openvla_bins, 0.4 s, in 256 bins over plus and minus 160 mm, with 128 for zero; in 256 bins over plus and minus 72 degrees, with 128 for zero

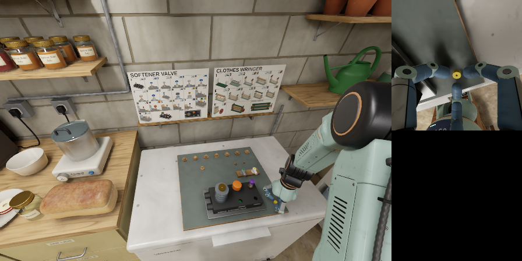R 358 321 692, 0 78 63, 69 45 -56, 25, tips 0 -20 133, 18 10 133, -18 10 132. Base. Camera 704, 0 -78 -63

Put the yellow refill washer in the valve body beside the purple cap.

128 128 128 128 128 128 26 128 132 128 124 126 128 131 127 128 128 128 128
